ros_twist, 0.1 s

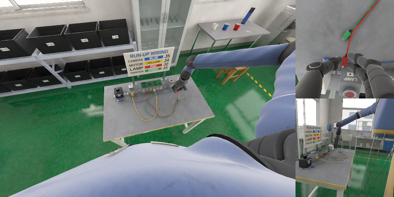R 698 -365 83, 14 -3 -99, -12 99 -4, 11, tips 0 -17 177, 15 16 178, -15 16 178. Camera 126 -15 883, 53 -4 -85, -9 -100 0

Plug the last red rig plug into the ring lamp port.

twist: {linear: {x: 0.043, y: 0.081, z: -0.047}, angular: {x: 0.07, y: 0.37, z: 0.38}}
gripper: {position: 0.000}
thumb: {thumb_x: 0.000, thumb_y: 0.000, thumb_z: 0.000}
index: {index_x: 0.000, index_y: 0.000, index_z: 0.000}
middle: {middle_x: 0.000, middle_y: 0.000, middle_z: 0.000}
